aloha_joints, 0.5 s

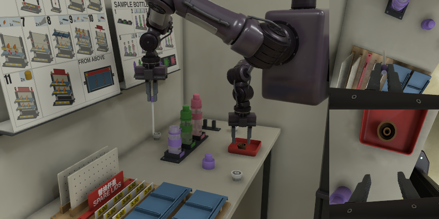R joints 87 37 -123 122 -60 -20 -132, 314 -138 86, 0 0 -100, -85 -53 0, 51. L joints 125 31 -128 96 -69 27 87, 519 186 315, 0 0 -100, -89 -45 0, 11. Torso joints 880. Base. Camera -309 1111 632, 61 -74 -28, -77 -63 -3
[2.190, 0.541, -2.238, 1.678, -1.200, 0.478, 1.518, 0.10, 1.523, 0.639, -2.154, 2.121, -1.047, -0.346, -2.304, 0.46, 0.880, 0.000, 0.000, 0.000]

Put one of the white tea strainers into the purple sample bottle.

[2.191, 0.543, -2.238, 1.680, -1.200, 0.477, 1.519, 0.08, 1.423, 0.231, -2.037, 2.044, -1.180, -0.359, -1.928, 0.46, 0.880, 0.000, 0.000, 0.000]
